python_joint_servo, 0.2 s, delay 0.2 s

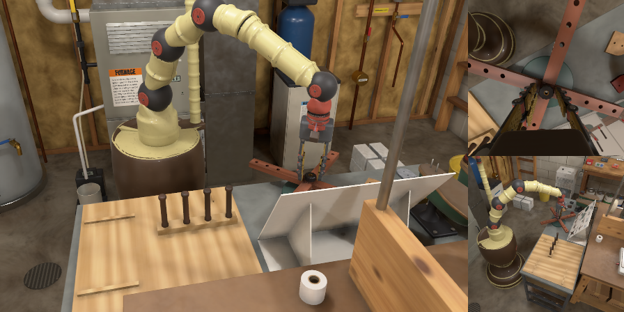R joints -22 23 22 70 0 65 -115, 650 255 89, 0 -1 -100, 68 73 -1, 43. Torso joints 38. Base. Camera 1447 -495 793, -73 44 -52, 51 86 1
arm.servo_j([-0.391, 0.398, 0.376, 1.228, -0.005, 1.138, -1.999])
arm.gripper.move(0.043)
torso.move(0.038)
base.move(0.000, 0.000, 0.000)

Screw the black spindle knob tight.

arm.servo_j([-0.390, 0.396, 0.376, 1.232, -0.003, 1.134, -2.752])
arm.gripper.move(0.028)
